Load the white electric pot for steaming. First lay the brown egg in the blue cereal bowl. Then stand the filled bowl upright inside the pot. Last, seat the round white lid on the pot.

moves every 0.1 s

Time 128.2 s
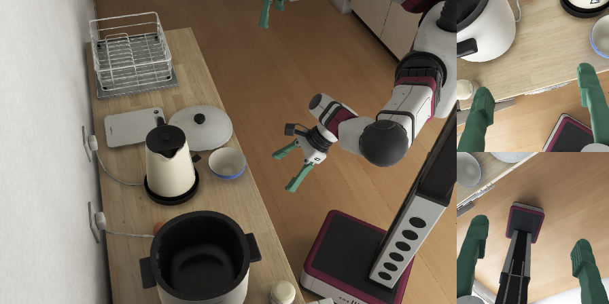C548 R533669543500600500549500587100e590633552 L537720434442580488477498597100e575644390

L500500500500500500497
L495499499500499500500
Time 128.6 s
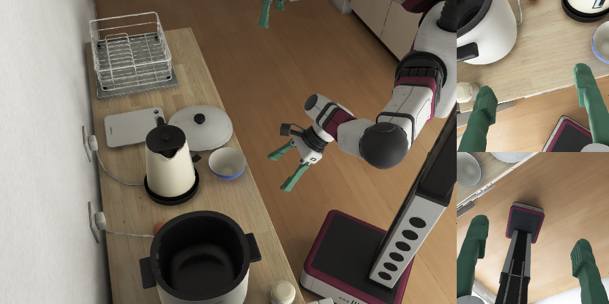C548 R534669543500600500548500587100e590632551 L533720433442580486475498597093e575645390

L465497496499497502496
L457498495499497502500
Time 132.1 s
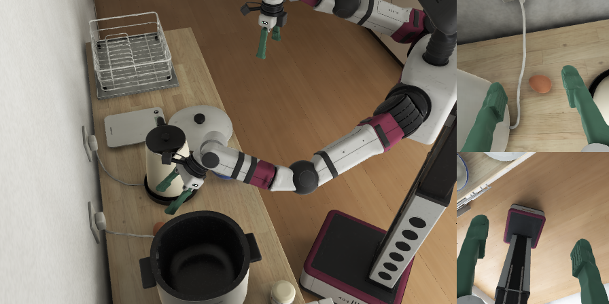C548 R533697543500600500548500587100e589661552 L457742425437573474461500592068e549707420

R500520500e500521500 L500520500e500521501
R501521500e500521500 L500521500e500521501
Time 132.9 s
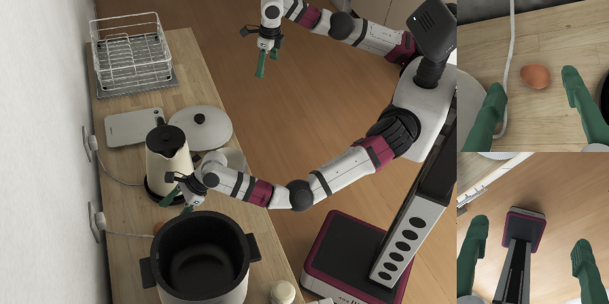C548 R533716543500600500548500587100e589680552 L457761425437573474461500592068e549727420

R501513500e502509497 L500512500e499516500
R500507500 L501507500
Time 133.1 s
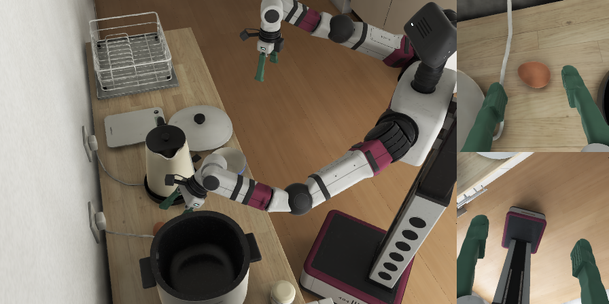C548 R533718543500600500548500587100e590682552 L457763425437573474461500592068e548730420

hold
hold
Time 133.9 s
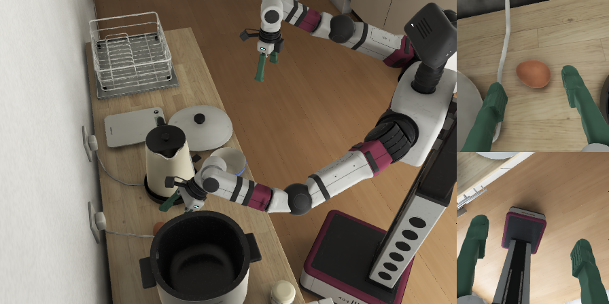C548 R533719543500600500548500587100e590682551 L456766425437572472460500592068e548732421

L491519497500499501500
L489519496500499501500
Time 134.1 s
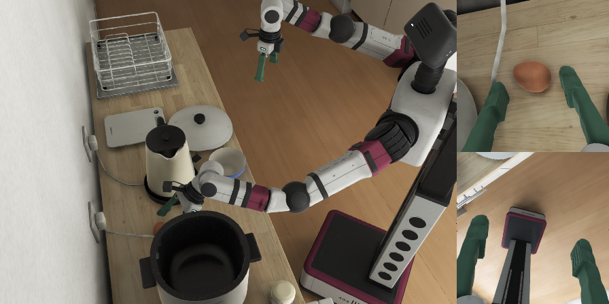C548 R533719543500600500548500587100e590682551 L454771424437572472460500591061e547732423

L488515495
R501500500 L488511495
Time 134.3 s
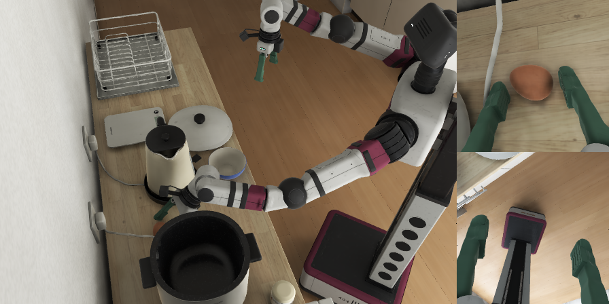C548 R533719543500600500548500587100e590682551 L451774423437572472459500591061e546732426

L489507495
L492505497
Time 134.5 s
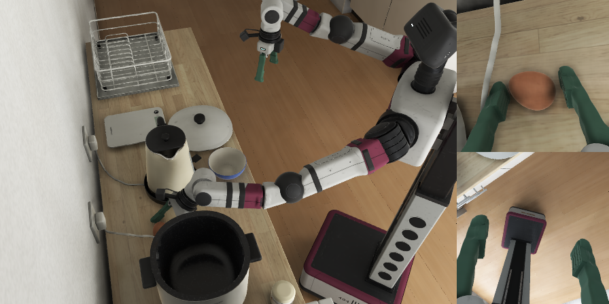C548 R533719543500600500548500587100e590683552 L449775422437572472459500591061e544730429

hold
hold
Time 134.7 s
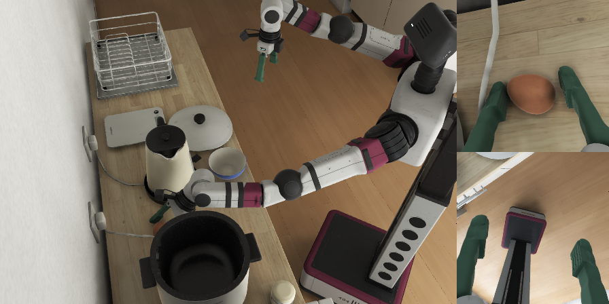C548 R533719543500600500549500587100e590683552 L448776422437572472459500591061e543729431

hold
L501500499500500500484
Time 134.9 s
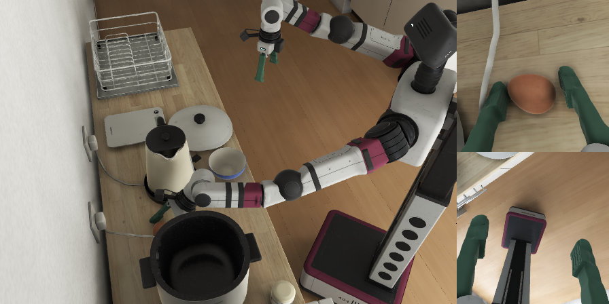C548 R534719543500600500548500587100e590683552 L449776422437572472459500591061e543729431

L500500499
hold
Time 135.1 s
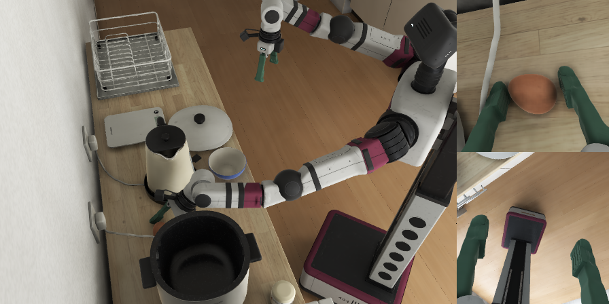C548 R533719543500600500548500587100e590683552 L448776422437572472459500591058e543729430

hold
hold
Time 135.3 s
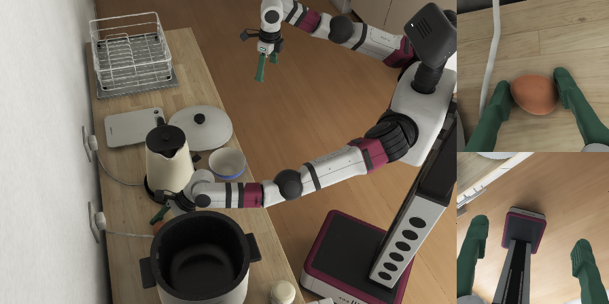C548 R533719543500600500548500587100e590683552 L448776422437572472459500591050e543728431

hold
hold
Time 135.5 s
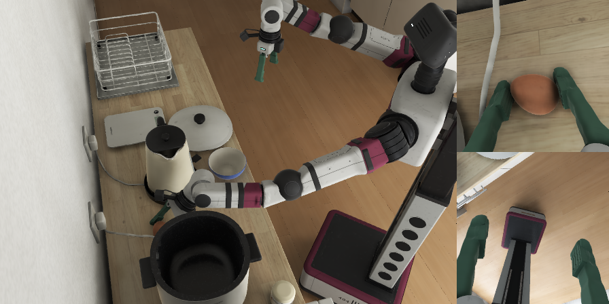C548 R533719543500600500548500587100e590683552 L448776422437572472459500591050e543728431

L501499500500500500494
hold
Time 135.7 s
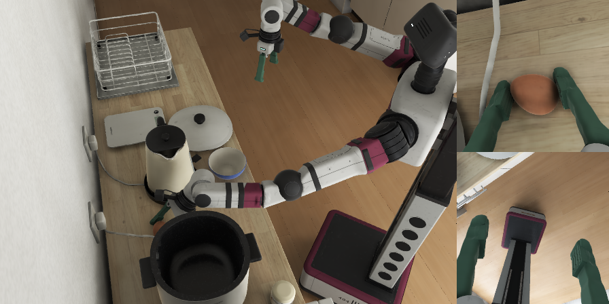C548 R533719543500600500548500587100e590683552 L449776422437572472459500591050e543729430

hold
L500500500
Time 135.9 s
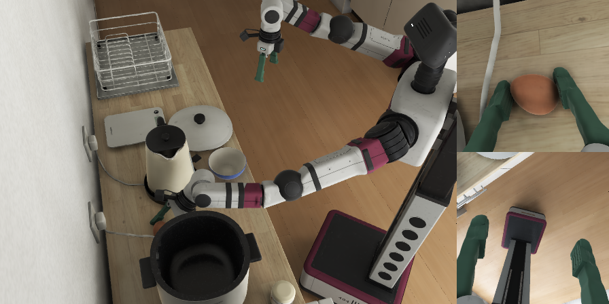C548 R533719543500600500548500587100e590683552 L449776422437572472459500591049e543729430

hold
hold
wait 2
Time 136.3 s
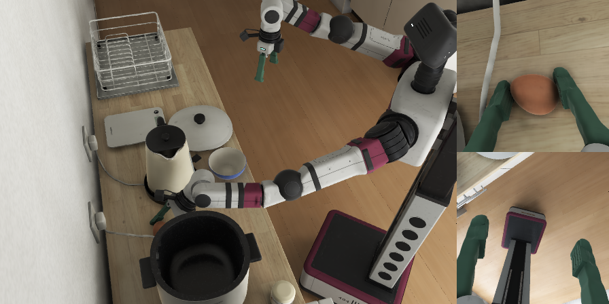C548 R533719543500600500548500587100e590683552 L449776422437572472459500591049e543729430

L507493505
L514488509
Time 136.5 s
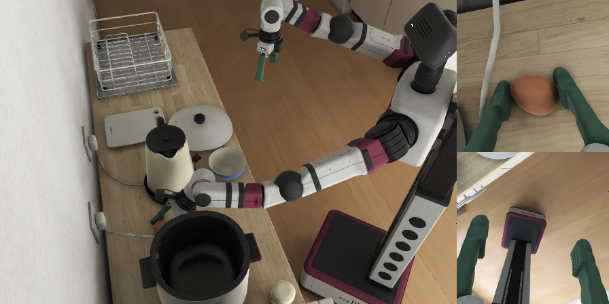C548 R533719543500600500548500587100e590683552 L450775423437572472459500591049e544730429

L519488512500504500500
L522490515500508499500
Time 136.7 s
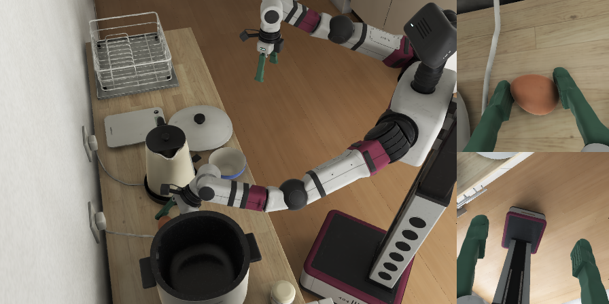C548 R533719543500600500549500587100e590683552 L454772425436572473462500592049e547733424

L529494520500511498500
L535497526500513498500
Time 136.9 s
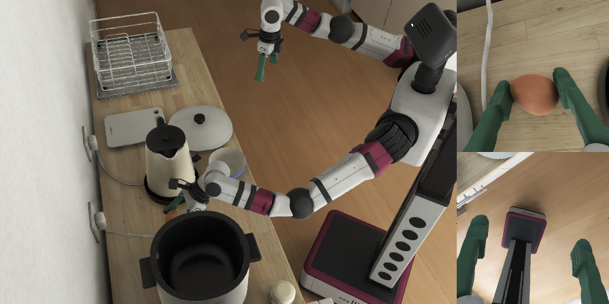C548 R533719543500600500548500587100e590683552 L460770429434572478469501595049e551736418

L539500528500512498500
L541502529501511497500
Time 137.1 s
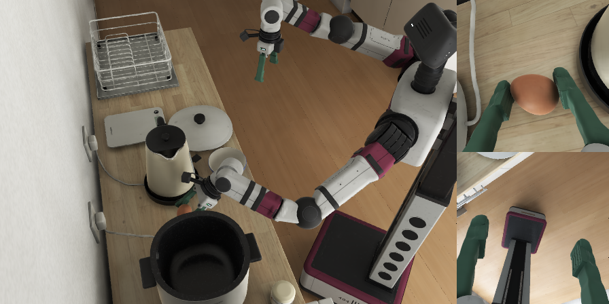C548 R533719543500600500548500587100e590683552 L468770435433573484478501598049e556738413

L541503530501512497500
L539501530500513498500
